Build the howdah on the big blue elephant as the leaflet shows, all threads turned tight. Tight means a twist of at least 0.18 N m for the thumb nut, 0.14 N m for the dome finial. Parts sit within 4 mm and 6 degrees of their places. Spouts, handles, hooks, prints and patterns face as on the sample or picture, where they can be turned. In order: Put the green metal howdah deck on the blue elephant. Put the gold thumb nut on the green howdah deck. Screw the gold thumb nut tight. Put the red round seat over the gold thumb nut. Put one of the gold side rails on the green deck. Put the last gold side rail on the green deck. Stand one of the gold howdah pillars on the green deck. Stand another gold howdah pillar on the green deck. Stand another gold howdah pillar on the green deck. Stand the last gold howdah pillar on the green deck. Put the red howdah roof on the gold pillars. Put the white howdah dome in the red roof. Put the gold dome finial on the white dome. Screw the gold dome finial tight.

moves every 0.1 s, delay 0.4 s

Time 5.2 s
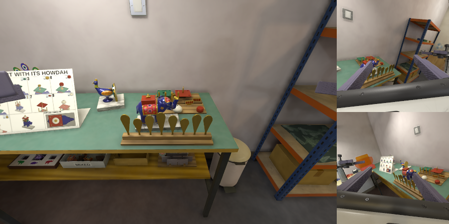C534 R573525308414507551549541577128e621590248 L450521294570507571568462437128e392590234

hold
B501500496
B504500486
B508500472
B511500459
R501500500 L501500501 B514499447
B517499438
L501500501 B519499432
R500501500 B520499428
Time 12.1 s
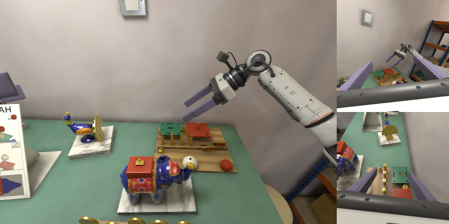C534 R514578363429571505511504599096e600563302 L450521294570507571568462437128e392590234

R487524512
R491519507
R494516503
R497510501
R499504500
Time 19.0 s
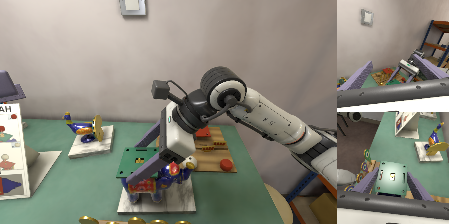C534 R481578305435576499498500600084e589566306 L450521294570507571568462437128e392590234

R500501500500500500510
R500501500500500500509
hold
hold
hold
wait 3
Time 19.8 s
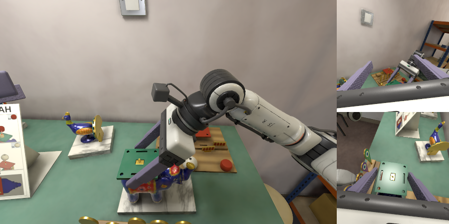C534 R480579305435576498498500600093e589566306 L450521294570507571568462437128e392590234

R503491500
R506482501
R510475507
R515474516500500499500
R519482530500500496500
R522493542500501493500
R523504547500501490500
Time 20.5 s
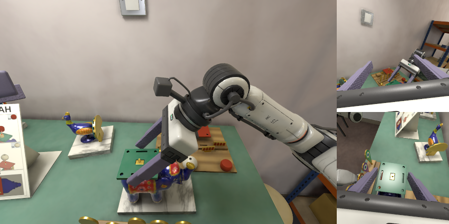C534 R482574305435576499498500600093e590563307 L450521294570507571568462437128e392590234

R523512547500501488500
R522517547500502487500
R522519547501502487500
R522521546501502487500
R522522545500502487500
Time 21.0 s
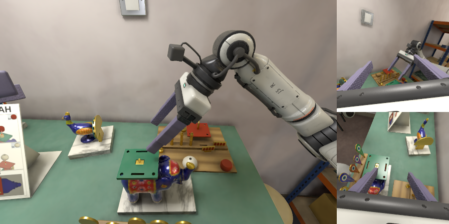C534 R493569325444583499498500600093e590555309 L450521294570507571568462437128e392590234

R521523545500502487500
R521524545501502487500
R521524543501502487500
R520524542501501488500
R518523538501501491500
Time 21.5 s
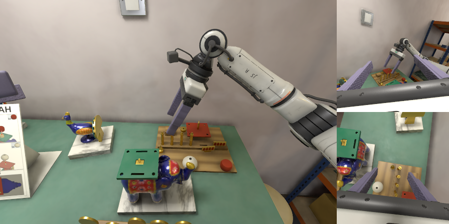C534 R505579350465594499501501600093e582550312 L450521294570507571568462437128e392590234

R514522532501501494500
R509521524
R505521516
R502519509
R500514503
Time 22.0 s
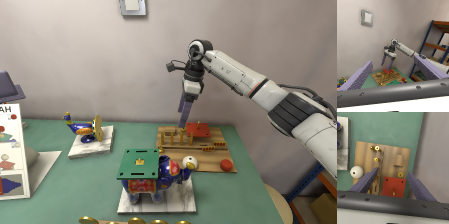C534 R516592372484599499504501600093e569545315 L450521294570507571568462437128e392590234

R499507501
hold
hold
hold
R499509500500500499460
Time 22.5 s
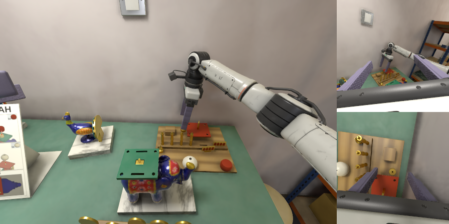C534 R517601377486599500504500600093e567548315 L450521294570507571568462437128e392590234

R499518500500500499460
R499522500500500500460
R499520500501500500460
R499516500501500500477
R499511500
R500506501
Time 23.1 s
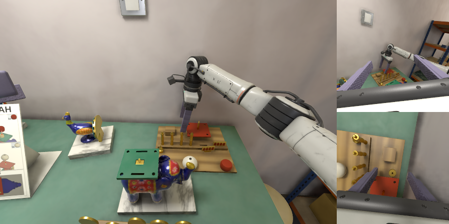C534 R517606378487599500504500600077e567550315 L450521294570507571568462437128e392590234

hold
hold
hold
hold
hold
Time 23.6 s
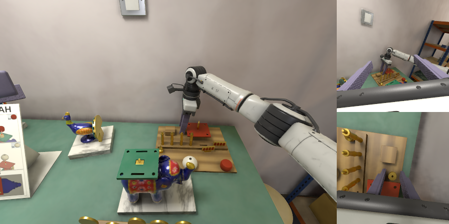C534 R517613378486599501504499600043e567553314 L450521294570507571568462437128e392590234

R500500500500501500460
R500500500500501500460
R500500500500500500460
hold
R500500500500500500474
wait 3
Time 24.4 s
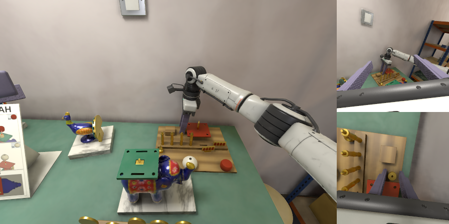C534 R517613378486599501504499600025e567553314 L450521294570507571568462437128e392590234

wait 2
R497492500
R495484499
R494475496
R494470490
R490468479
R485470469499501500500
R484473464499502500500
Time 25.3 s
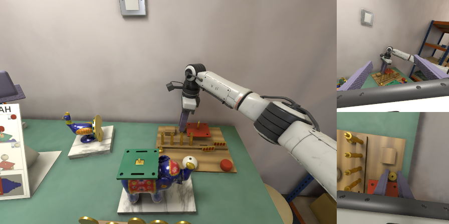C534 R515608377487599501505499600026e566550315 L450521294570507571568462437128e392590234

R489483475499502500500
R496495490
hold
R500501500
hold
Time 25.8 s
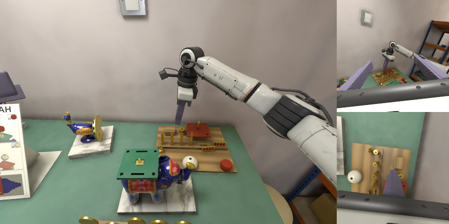C534 R509592364486599502506499600000e572547315 L450521294570507571568462437128e392590234

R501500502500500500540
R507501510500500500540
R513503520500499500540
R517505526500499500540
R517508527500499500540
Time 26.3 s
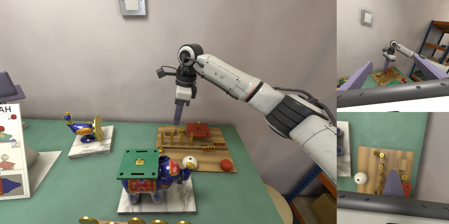C534 R509592363486599501507500600000e572547314 L450521294570507571568462437128e392590234

R513513521500498500522
R507518512
R502518505
R500513502
R500506501
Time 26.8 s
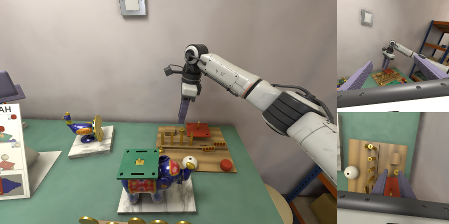C534 R516595374486599500505500600043e568545315 L450521294570507571568462437128e392590234

R500502500
hold
hold
R499509500
R499518500500500501500
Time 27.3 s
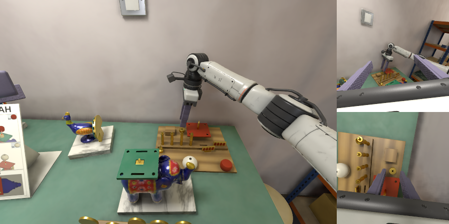C534 R517602376486599501504500600043e568548315 L450521294570507571568462437128e392590234

R499521500
R499519500
R498516500
R499511500
R500506500
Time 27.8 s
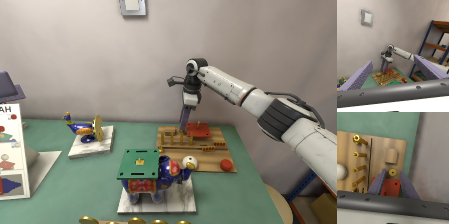C534 R516608376486599500504500600043e568551314 L450521294570507571568462437128e392590234

hold
hold
hold
R500499500500500500460
R500500500500500500460
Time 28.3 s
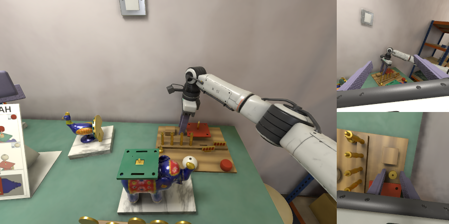C534 R516613376486599501504500600043e568553314 L450521294570507571568462437128e392590234

R500500500500500500460
hold
R500500500500500500474
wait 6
R500491500
R499482499
R497472494
R494468487
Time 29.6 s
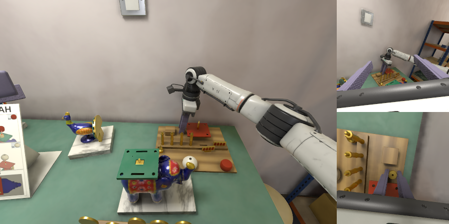C534 R516613376486599501504500600025e568553314 L450521294570507571568462437128e392590234

R488466475500501500500
R483468464499502500500
R481470459499503500500
R480472458499503500500
R480474456499504500500e506486500
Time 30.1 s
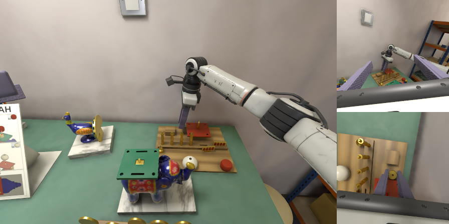C534 R514600372486599501505500600025e571548314 L450521294570507571568462437128e392590234

R479475456499504500500e505479500
R479476456499504500500e503476499
R479476455499504500500e497476500
R479477454499503501500e494475500
R478477455499503501500e492474499
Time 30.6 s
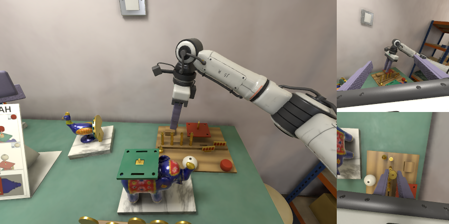C534 R504585350486599502511499599025e576542314 L450521294570507571568462437128e392590234

R478478456499504500500e487477499
R479479456499504500500
R481482459
R483486464499501500500e486479497
R486495472499501500500e490480496
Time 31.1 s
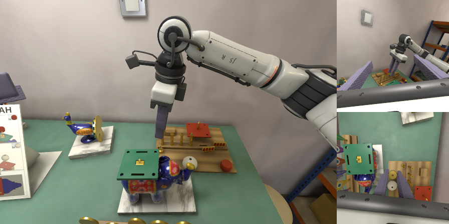C534 R493572326486599503518499598025e572529314 L450521294570507571568462437128e392590234

R490504480e494494499
R495511490e498504501
R499512497
R500508500
hold
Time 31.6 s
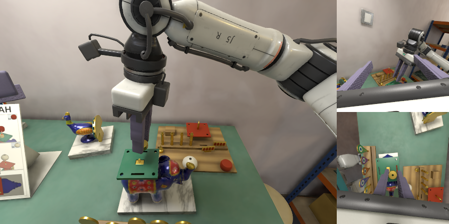C534 R484566306486599503522500598025e565521313 L450521294570507571568462437128e392590234

hold
hold
R500503501501500501500
R500506501
R500506501
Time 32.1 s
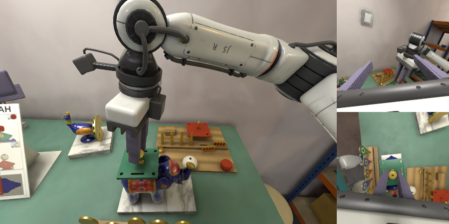C534 R483569305486599503521500598025e565522313 L450521294570507571568462437128e392589234

R499504500
R500504500
R500504500
R500504500
R500503500
hold
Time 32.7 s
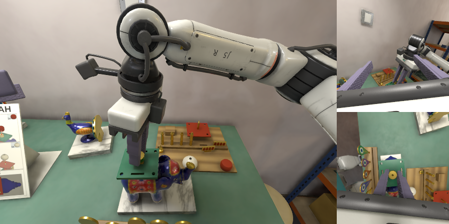C534 R483572305485599504521500598025e566524313 L450521294570507571568462437128e392589234

hold
R500500501500500500513
hold
hold
hold
hold
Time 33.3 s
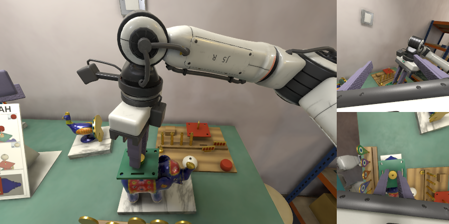C534 R483573305485599503521500598025e566525314 L450521294570507571568462437128e392589234

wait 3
R500500499500500498500
R501500499499500494500
R502499499498500491500
R502499499497500490500
R501499500498494492500e486486496
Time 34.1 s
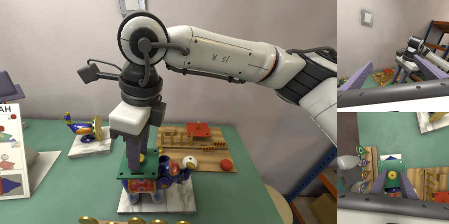C534 R483573305485599504521500598038e565524313 L450521294570507571568462437128e392589234

R500500500499484496500
R500500500500472499500
R500500500500460501500
R500500500500453501500e501500500
R500500500500451500500e502492498
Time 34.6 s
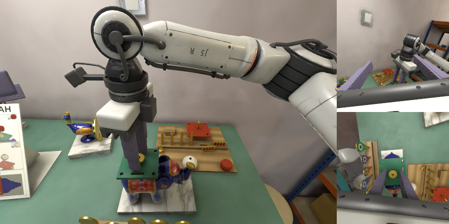C534 R484573305500600500515500599038e558520312 L450521294570507571568462437128e392589234

R500500500500451500500
R500500500500450500500
R500500500500450500500e499503501
R500500500500450500500e501495499
R500500500500450500500
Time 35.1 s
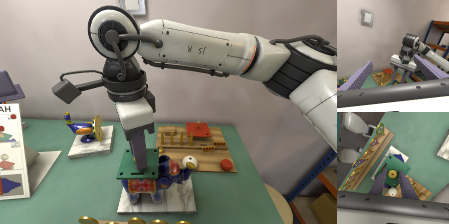C534 R484573305500600500440500580038e558520312 L450521294570507571568462437128e392590234

R500500500500450500500
R500500500500450500500e501498499
R500500500501451500500e502493498
R500499500501451500500
R500500500500450500500
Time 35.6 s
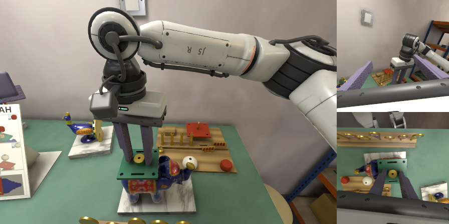C534 R484573305500600500400500499038e557522313 L450521294570507571568462437128e392590234

R500501500500450500500
R500500500500450500500
R500500500500461500500
R500500500500482500500
R500500500500496500500
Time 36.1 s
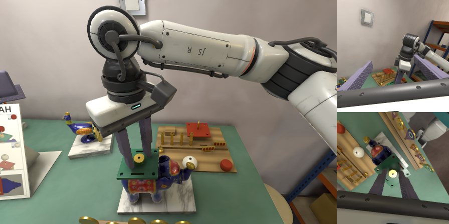C534 R484573305500600500442500419038e557523313 L450521294570507571568462437128e392590234

hold
hold
R500500500500500500462
hold
hold
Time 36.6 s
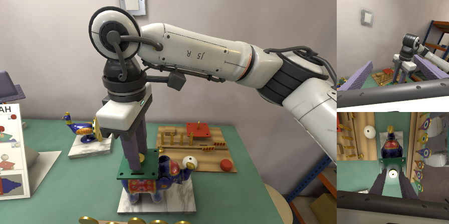C534 R484573305500600500482500402038e557525313 L450521294570507571568462437128e392590234

hold
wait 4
R500500500500506500500
R500500500500517500500e501495499
R500500500500531500500
R500500500500544500500
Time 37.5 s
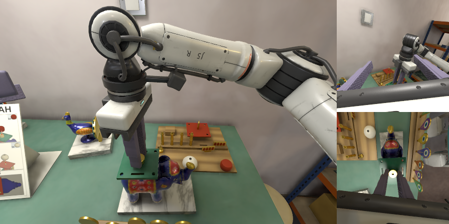C534 R484573305500600500483500402025e557525313 L450521294570507571568462437128e392590234

R500500500500551500500
R500500500500554500500e502489497
R500500500500555500500
R500501500500554500500
R500501500499554500500
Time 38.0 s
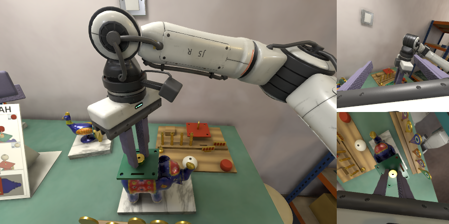C534 R484573305500600500427500431025e558522313 L450521294570507571568462437128e392590234

R500502500499555500500
R500502500500555500500e501488496
R499502500500554500500
R499503500500554500500
R499503500500554500500
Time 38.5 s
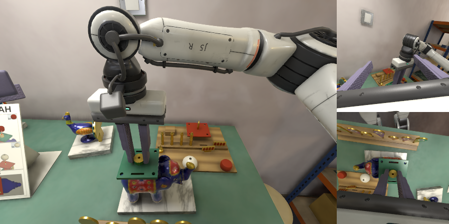C534 R484573305500600500403500526025e558516311 L450521294570507571568462437128e392590234

R499503500500554500500
R499504500500555500500e501488495
R499504500500555500500e501486494
R499504500500554500500e501487494
R499504500500554500500e500489494
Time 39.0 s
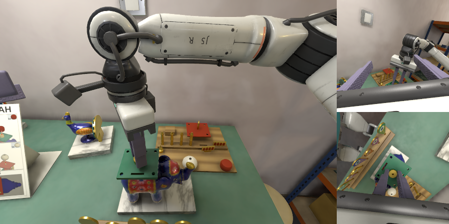C534 R484573305500600500472500596025e559510309 L450521294570507571568462437128e392590234

R499504500500554500500e500489494
R499504500500554501500e500488493
R499504500500554500500e499487492
R499504500500554500500e498487492
R499504500500555500500e498486491
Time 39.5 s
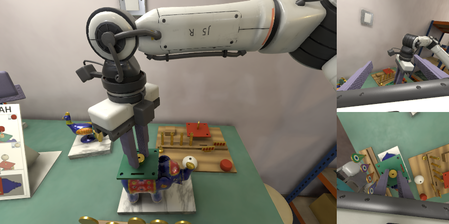C534 R484573305500600500567500574025e559503306 L450521294570507571568462437128e392590234

R499504500500555500500e497486490
R499504500500554500500e497486490
R499504500500554500500e496486489
R499504500500554500500e495485488
R499504500500542500500e496489490
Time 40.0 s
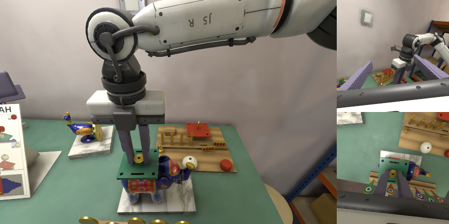C534 R484573305500600500598500481025e558495300 L450521294570507571568462437128e392590234

R500504500500520500500e498495495
Re500499499
hold
R500504500500500500500
hold
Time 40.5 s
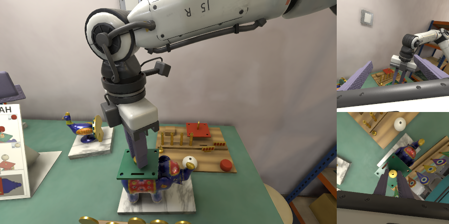C534 R484573305500600500556500417025e557489295 L450521294570507571568462437128e392590234

hold
R500503500500499500513
R500502500
R500501500
R500501500500497500500
R500500500500488500500
R500500500500477500500
R500500500500464500500
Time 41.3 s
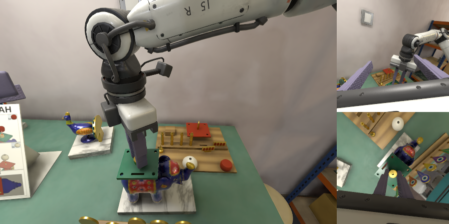C534 R484574305500600500555500417025e557489295 L450521294570507571568462437128e392590234

R500500500500454500500
R500500500500450500500
R500500500500449500500
R500501500500448500500
R500501501500448500500e502512508
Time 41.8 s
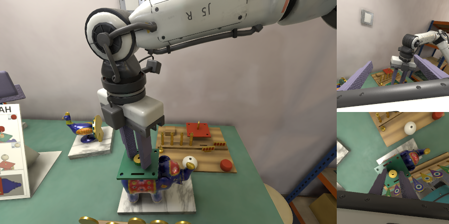C534 R484574305500600500589500455038e558493299 L450521294570507571568462437128e392590234

R500500500500449500500
R500499500500449500500
R500500500500449500500
R500501500500449500500
R500501500500448500500
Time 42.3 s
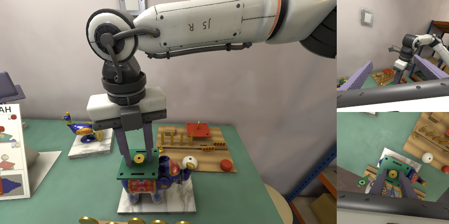C534 R484574305500600500588500548038e559501304 L450521294570507571568462437128e392590234

R500500500500448500500
R500500500500449500500e500509504
R500500500500449500500
R500500500500448500500
R501500500500448500500
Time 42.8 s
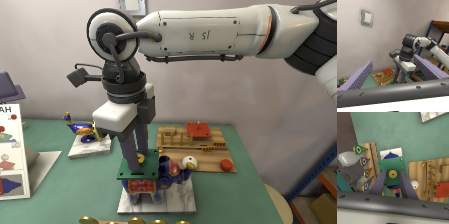C534 R484574305500600500510500599038e559509308 L450521294570507571568462437128e392590234

R500500500500449500500
R500500500500449500500
R500501500500448499500e498507502
R500501500500448499500
R500500500500449500500
